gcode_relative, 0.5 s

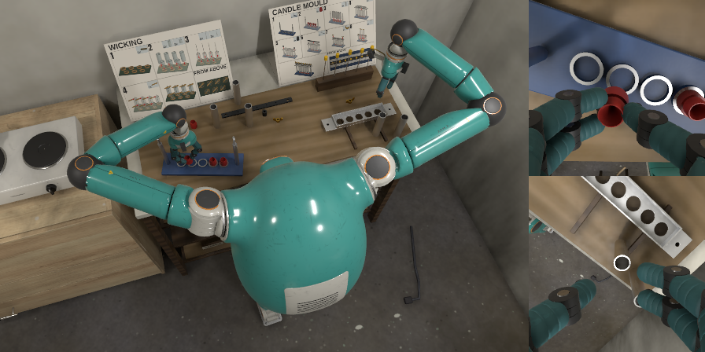R 332 -404 1123, 1 0 -100, 69 -72 0, 31, tips 0 -25 145, 12 23 147, -12 23 147. L 367 263 948, 0 0 -100, -3 -100 0, 11, tips 0 12 145, 12 -15 146, -12 -16 147. Base. Camera -428 188 2193, 46 -11 -88, -27 -96 -2

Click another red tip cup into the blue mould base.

T1 G91 G1 X0.0 Y0.0 Z0.0 A0.0 B0.0 C0.0 S31.3
T2 G91 G1 X9.5 Y-8.9 Z-19.2 A3.9 B-0.3 C-0.3 S0.0
